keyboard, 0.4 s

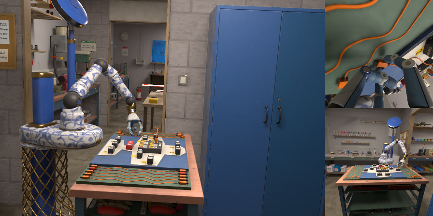R -165 524 2112, 18 87 -45, 34 -49 -80, 33, tips 0 29 102, 20 11 146, -20 11 147. Base. Camera 555, 1 15 99, 100 -4 0

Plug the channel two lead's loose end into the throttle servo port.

> d1 f3 s1 x1
